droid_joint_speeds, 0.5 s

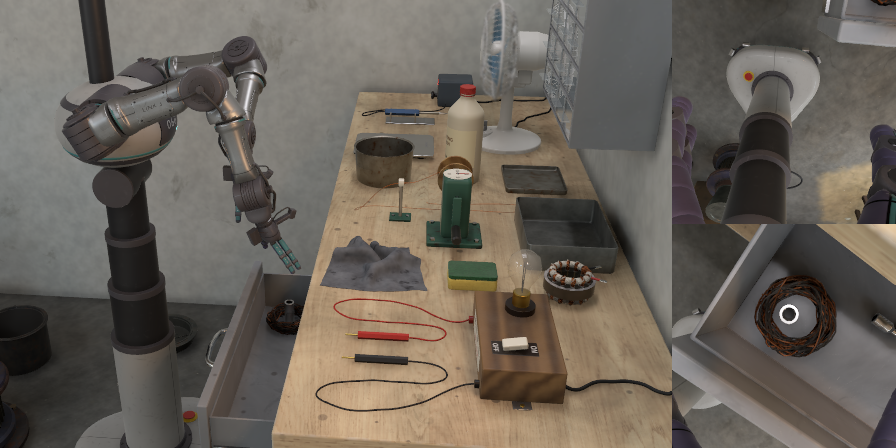R joints 118 -9 -9 102 -86 23 145, 375 -148 160, 26 22 -94, 64 -76 0, 83, tips 0 -61 89, 8 61 90, -8 61 90. L joints 107 1 61 101 104 59 1, 274 -28 214, 0 0 -100, 0 -100 0, 83, tips 0 50 96, 8 -49 97, -8 -49 97. Torso joints 400. Camera 643 -1623 968, -9 89 -44, 99 10 0

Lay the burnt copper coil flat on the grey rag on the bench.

[-0.17, 0.03, 0.00, -0.14, 0.08, -0.02, -0.08, 0.00, 0.000, 0.000, 0.000, 0.000, 0.000, 0.000, 0.000, 0.000, 0.000, 0.00, 0.00, 0.00, 0.00, 0.00, 0.00, 0.00, 0.00, 0.000, 0.000, 0.000, 0.000, 0.000, 0.000, 0.000, 0.000, 0.000, 0.000]
